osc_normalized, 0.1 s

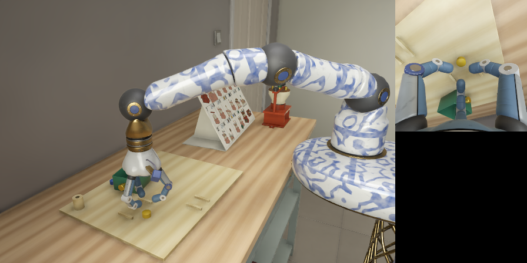R 502 455 53, 0 0 -100, 86 50 0, 33, tips 0 -25 133, 21 12 132, -21 12 132. Base. Camera 74 929 475, 47 -81 -35, -87 -49 -2

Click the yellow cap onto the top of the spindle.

[0.000, 0.000, -0.037, 0.000, 0.000, 0.000, 0.53, 0.000, 0.000, 0.000, 0.000, 0.000, 0.000, 0.000, 0.000, 0.000, 0.000, 0.000, 0.000]
